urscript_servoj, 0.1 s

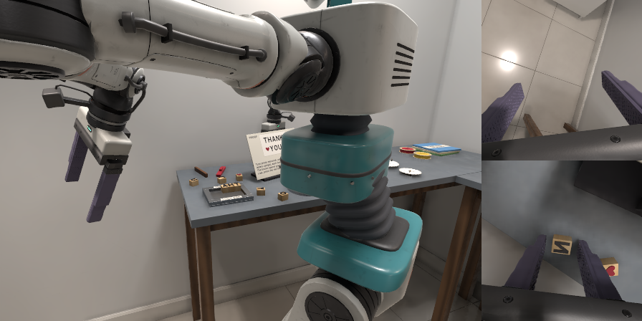R joints 82 62 -99 85 -93 72 -155, 493 -406 830, 4 0 -100, 2 100 0, 46. L joints 42 97 -47 136 -117 74 135, 389 431 958, 41 23 -88, 91 -6 41, 115. Torso joints 374. Base. Camera -171 593 1174, 62 -73 -29, -76 -65 -1
servoj([1.4396, 1.0801, -1.7361, 1.4862, -1.6242, 1.2502, -2.7041]) # right
rq_move(163) # right
servoj([0.7282, 1.6921, -0.8199, 2.3655, -2.0464, 1.2978, 2.3646]) # left
rq_move(25) # left
set_torso([0.374])
set_base([0.000, 0.000, 0.0000])

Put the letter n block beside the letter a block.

servoj([1.4297, 1.0767, -1.7379, 1.4818, -1.6285, 1.2390, -2.7030]) # right
